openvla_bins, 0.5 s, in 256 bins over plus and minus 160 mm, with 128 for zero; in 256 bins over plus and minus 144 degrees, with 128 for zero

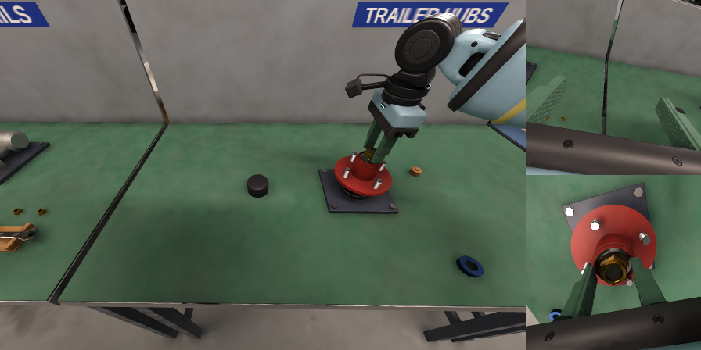R 250 -55 456, 0 70 71, 3 -71 70, 42. L -441 -67 118, 11 -39 92, 99 6 -9, 110. Base. Camera 426, 0 -70 -71

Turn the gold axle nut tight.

128 128 128 128 89 88 98 128 128 128 128 128 128 255 128 128 128
